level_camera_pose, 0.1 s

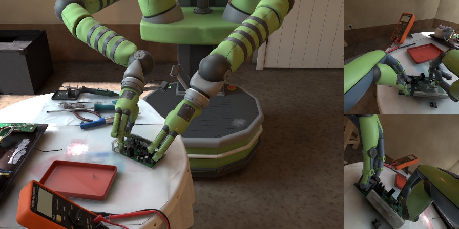R -144 576 785, -18 89 -41, -20 -44 -87, 0, tips 22 48 91, 15 41 143, 7 34 81. L -48 567 762, -48 87 14, 27 -1 96, 27, tips 15 -19 148, 24 -58 145, 7 -64 142. Camera 604, -1 52 85, 100 2 0
R464644446482589459480456413000t500500500i500500500m500500500 L488642441452587514527499596027t500500500i500500500m500500500

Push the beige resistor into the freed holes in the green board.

R466645447m500500499 L488642441452587514527500596012t502473499i496520492m500505499
